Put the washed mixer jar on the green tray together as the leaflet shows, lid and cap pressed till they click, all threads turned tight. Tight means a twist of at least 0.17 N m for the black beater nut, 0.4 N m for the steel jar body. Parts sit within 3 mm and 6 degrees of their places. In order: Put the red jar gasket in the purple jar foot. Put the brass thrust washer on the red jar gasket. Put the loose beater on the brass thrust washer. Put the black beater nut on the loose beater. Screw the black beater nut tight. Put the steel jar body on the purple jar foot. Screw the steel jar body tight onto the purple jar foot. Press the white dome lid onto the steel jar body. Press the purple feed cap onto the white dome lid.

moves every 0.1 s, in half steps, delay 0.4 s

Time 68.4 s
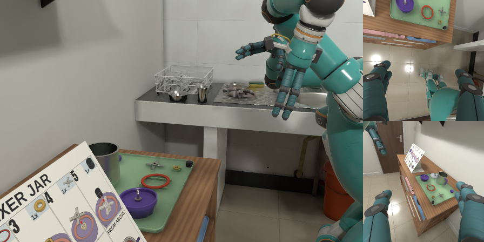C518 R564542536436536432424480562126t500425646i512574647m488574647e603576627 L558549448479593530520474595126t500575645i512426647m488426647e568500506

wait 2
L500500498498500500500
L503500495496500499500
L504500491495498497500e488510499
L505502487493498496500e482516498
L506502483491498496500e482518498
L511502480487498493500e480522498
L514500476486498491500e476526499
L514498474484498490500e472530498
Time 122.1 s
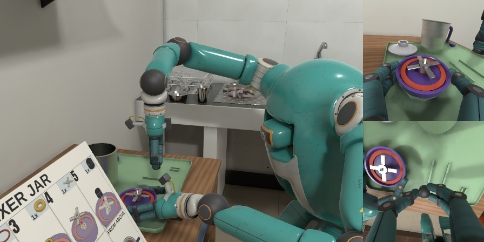C518 R481607476501600500488500599014t500484645i512514646m488516646e496537551 L470621450421525555556493583095t500558646i512444647m488446647e579605376

R484510471498470502500 Li500522500m500520500
R492508485500484502500
R497502493
hold
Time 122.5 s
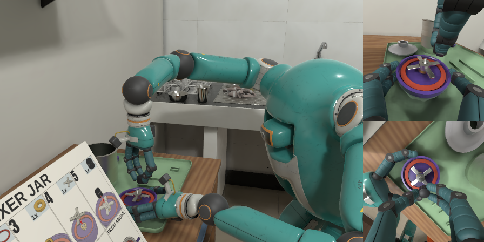C518 R473608457501600501429500570014t500484645i512514646m488516646e498545528 L470621450421525555556493583095t500558646i512444647m488446647e579605376

R498500500
hold
hold
hold
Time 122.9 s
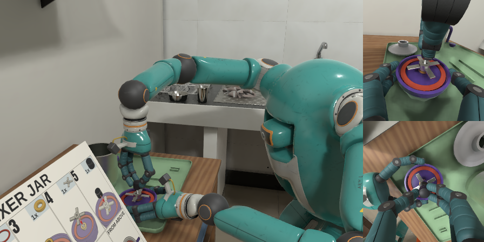C518 R472609454500600500422500562014t500484645i512514646m488516646e500547523 L470621450421525555556493583095t500558646i512444647m488446647e579605376

R500502498
R499506496
R499516496
R498522500
R500516502
R500506500
hold
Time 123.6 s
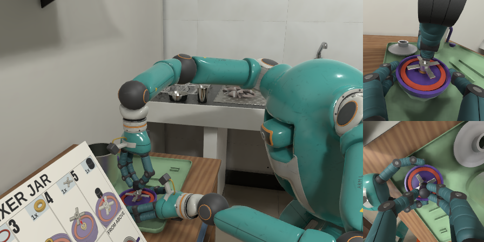C518 R471610453500600500422500562014t500484645i512514646m488516646e500547522 L470621450421525555556493583095t500558646i512444647m488446647e579605376

hold
R498502500500522500500t500514494i500489496m500489496
R498502500500550500500t500519491i500486494m500485494
R498502500500578500500t500520491i500485494m500484494
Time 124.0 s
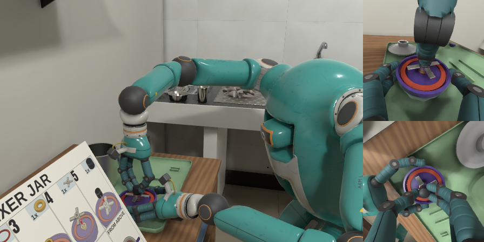C518 R471612453500600500422500562014t500484645i512514646m488516646e500549522 L470621450421525555556493583095t500558646i512444647m488446647e579605376

R496502499498598500500
R496502499498608500500
R496504499500608500500m500484493e505488497
R496504499500610500500
